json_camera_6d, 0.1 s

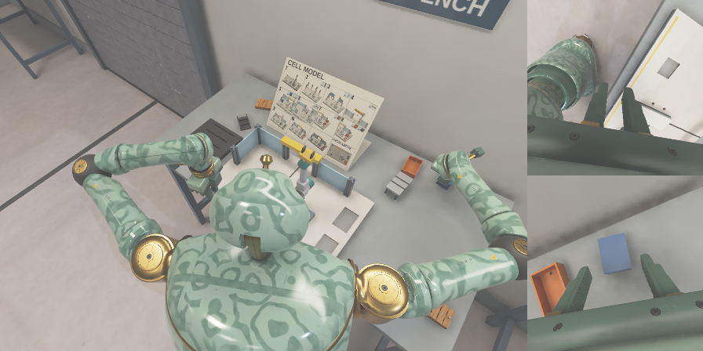R 650 3 995, 50 15 85, 63 61 -48, 66. L -161 53 897, 6 58 82, 43 -75 50, 20. Base. Camera 909, -7 -57 -82
{"right": {"position": [0.650, 0.003, 0.995], "rotation": [0.591, -0.779, -0.208, 0.632, 0.608, -0.481], "gripper": 0.066}, "left": {"position": [-0.161, 0.053, 0.897], "rotation": [-0.902, -0.316, 0.295, 0.428, -0.754, 0.499], "gripper": 0.020}, "base": [0.000, 0.000, 0.000]}

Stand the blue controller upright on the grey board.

{"right": {"position": [0.649, 0.003, 0.995], "rotation": [0.588, -0.781, -0.212, 0.635, 0.607, -0.478], "gripper": 0.066}, "left": {"position": [-0.161, 0.053, 0.897], "rotation": [-0.902, -0.317, 0.294, 0.428, -0.754, 0.498], "gripper": 0.020}, "base": [0.000, 0.000, 0.000]}
